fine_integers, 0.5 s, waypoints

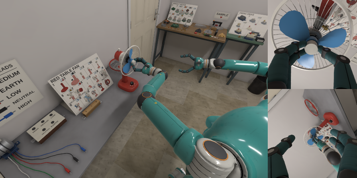R 606 -228 261, 77 58 -28, -55 38 -74, 90, tips 0 -54 145, 12 53 146, -12 53 147. L 765 98 270, 91 42 1, -39 85 -35, 24, tips 0 20 145, 12 -21 146, -12 -21 146. Base. Camera 84 492 796, 60 -35 -71, -48 -88 2
60609,-22760,26062,-12791,13445,-1634,8958,0,-5392,14536,1151,5290,14649,-1152,5263,14666,76541,9826,27007,-6020,14426,527,2409,0,2018,14450,1151,-2128,14601,-1152,-2073,14581,0,0,0

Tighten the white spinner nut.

60618,-22756,26028,-12792,13447,-1634,8982,0,-5416,14533,1152,5328,14646,-1151,5266,14656,76585,9843,27239,3034,16243,9525,932,0,200,13719,1151,-594,14102,-1151,-704,14079,10,14,0
